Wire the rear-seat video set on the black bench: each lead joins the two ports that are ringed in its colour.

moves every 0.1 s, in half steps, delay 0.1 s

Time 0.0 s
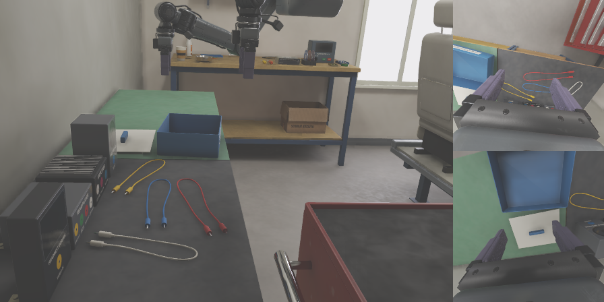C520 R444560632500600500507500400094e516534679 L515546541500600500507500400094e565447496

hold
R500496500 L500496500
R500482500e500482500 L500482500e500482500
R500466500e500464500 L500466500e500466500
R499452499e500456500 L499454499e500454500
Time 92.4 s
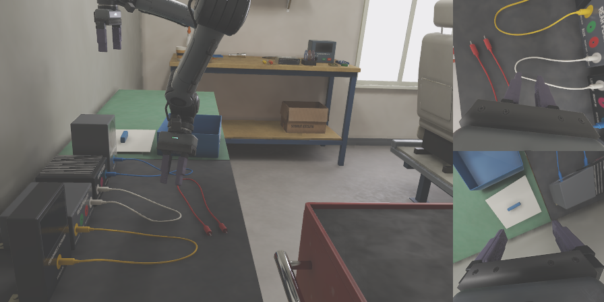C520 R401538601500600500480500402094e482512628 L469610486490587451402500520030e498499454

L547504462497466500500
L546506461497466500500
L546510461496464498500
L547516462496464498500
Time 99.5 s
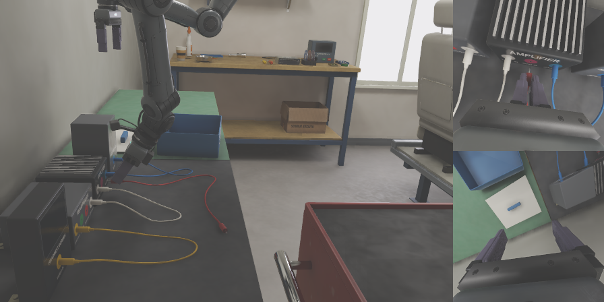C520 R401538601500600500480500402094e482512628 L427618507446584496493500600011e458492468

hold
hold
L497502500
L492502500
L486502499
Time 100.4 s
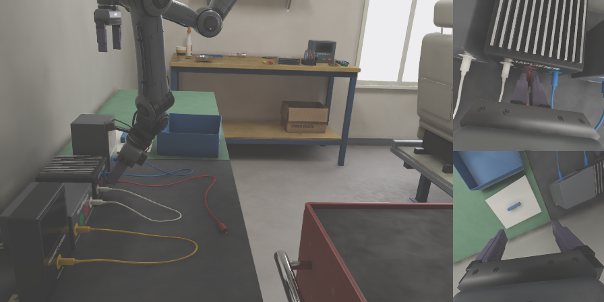C520 R401538601500600500480500402094e482512628 L422618507446584496493500600011e457492468

L469494496500500503500
L465490497500500506500
L458488495
L459488497498498507500
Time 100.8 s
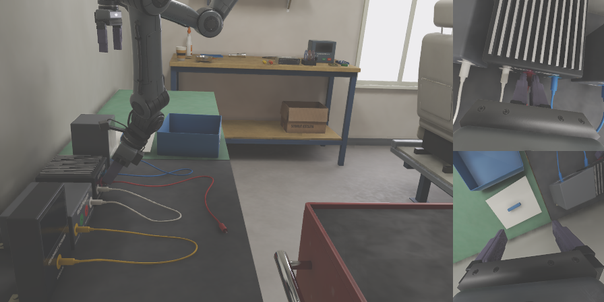C520 R402539601500600500480500402094e482512628 L420618507447585496493500600011e457491468

L455486495
L453486497
hold
hold
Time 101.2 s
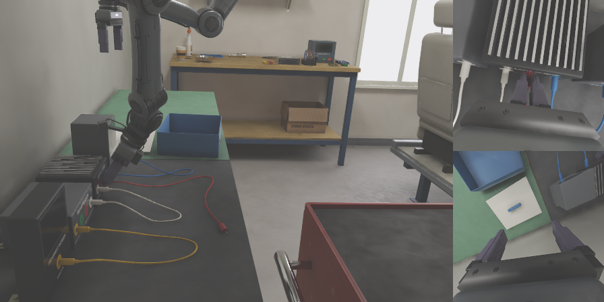C520 R402539601501600500480500402094e482512628 L420618507448585496494501600011e456491468

L468490497
L479494498501498510500
L492498500501498507500
L500502500500498503515
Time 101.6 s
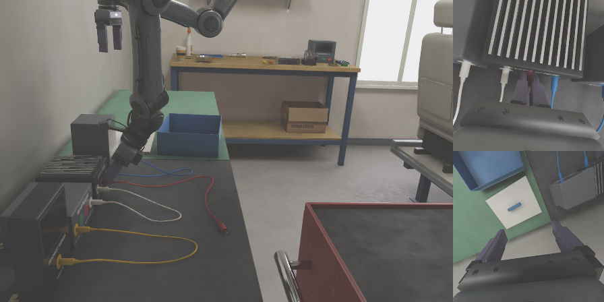C520 R401539601500600500480500402094e482512628 L420618507447584496493500600011e457491468

L503502500
hold
hold
hold
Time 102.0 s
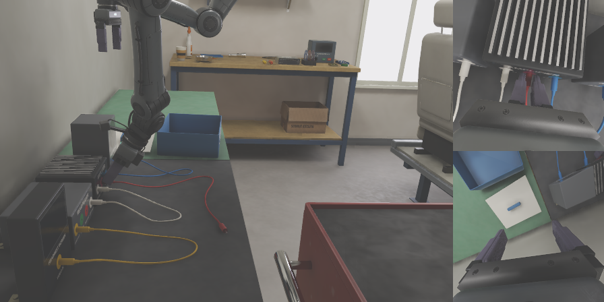C520 R401538601500600500480500402094e482512628 L420618507446584496492500600023e457492468

hold
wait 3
L506492500500498500500
L511484500500492500500
L518472499500486500500
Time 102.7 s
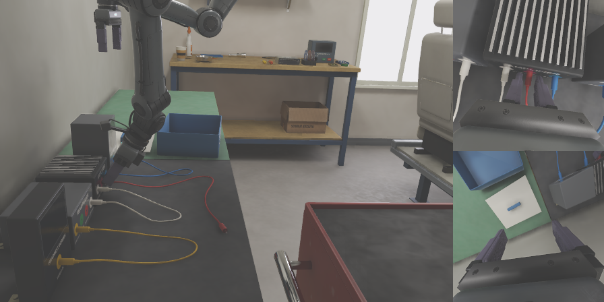C520 R401538601500600500480500402094e482512628 L421618507446584495492500600026e457492468

L530464500500480500500
L540466493500472500500
L547474486500466500500
L550484481500464500500
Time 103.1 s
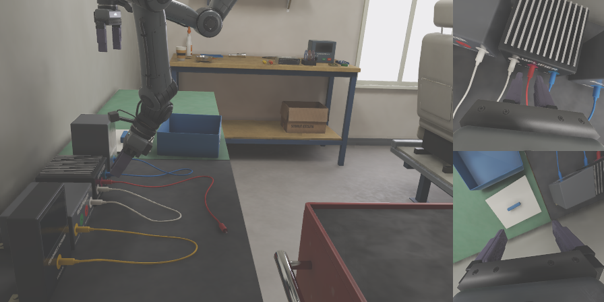C520 R401538601500600500480500402094e482512628 L427611506447584487477500597026e460490464

L555496477500462500503
L558502474500462500500
L556502473499462501500
L555500471499462501500
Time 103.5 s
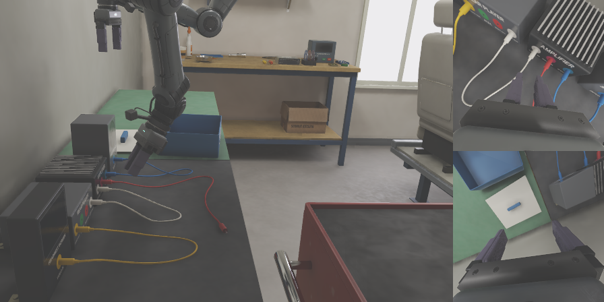C520 R401538601500600500480500402094e482512628 L439609501453584473450500587026e466492461

L556502473500462500500
L556502473500462500500
L558502474500462500500
L556502473500462500500
